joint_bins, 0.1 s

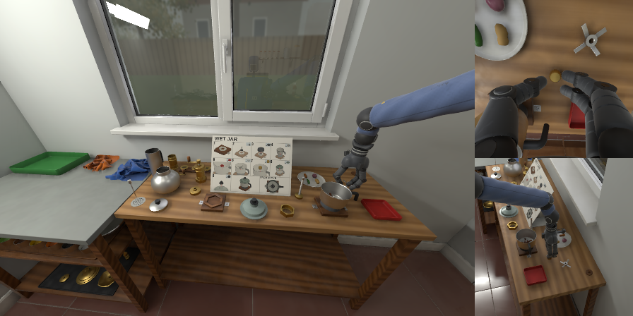R joints -31 130 2 98 -50 28 -133, 678 -678 58, 0 0 -100, -27 -96 0, 25, tips 0 -24 176, 15 24 178, -15 23 178. Torso joints 525. Base. Camera 145 -24 577, 86 -15 -49, -17 -98 -1

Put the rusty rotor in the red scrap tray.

134 129 129 128 121 132 129 45 128 128 128 128 128 128 128 128 128 129 128 128 128
